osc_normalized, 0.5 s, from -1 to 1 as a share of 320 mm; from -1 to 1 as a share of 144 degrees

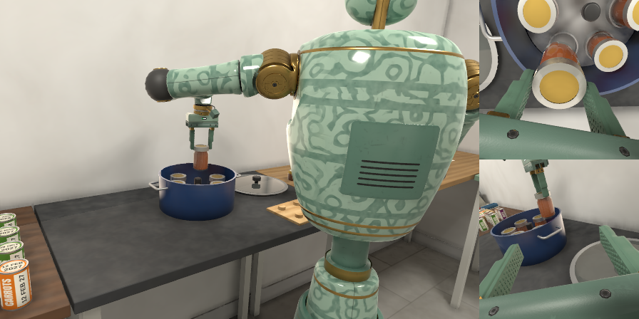R 433 101 194, 0 100 -1, 100 0 0, 90. L 375 476 204, 1 1 -100, -42 91 1, 57. Base. Camera -872 290 479, 97 3 -25, 5 -100 6

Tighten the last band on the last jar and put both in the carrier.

[0.000, 0.000, 0.000, 0.000, 0.000, 0.000, -0.64, -0.005, 0.029, -0.172, -0.002, -0.002, 0.058, 0.14, 0.000, 0.000, 0.000]
